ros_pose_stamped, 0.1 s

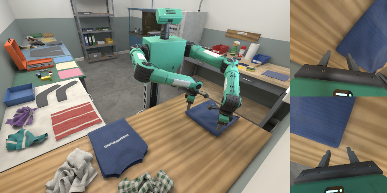R 498 42 924, -4 7 -100, 68 -73 -8, 54. L 729 103 925, -4 7 -100, -68 73 8, 54. Base. Camera 1111 -555 1555, -76 29 -58, 34 94 3
right_pose: {position: {x: 0.4979, y: 0.0417, z: 0.9243}, orientation: {x: -0.930, y: -0.366, z: 0.008, w: 0.038}}
right_gripper: {position: 0.0541}
left_pose: {position: {x: 0.7289, y: 0.1035, z: 0.9250}, orientation: {x: 0.366, y: -0.930, z: -0.039, w: 0.005}}
left_gripper: {position: 0.0539}
base: {forward: 0.0000, left: 0.0000, turn_left: 0.000}

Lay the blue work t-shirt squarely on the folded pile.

right_pose: {position: {x: 0.4973, y: 0.0450, z: 0.9175}, orientation: {x: -0.958, y: -0.283, z: 0.009, w: 0.041}}
left_pose: {position: {x: 0.7264, y: 0.1058, z: 0.9188}, orientation: {x: 0.283, y: -0.958, z: -0.041, w: 0.006}}
base: {forward: -0.0001, left: 0.0000, turn_left: -0.001}
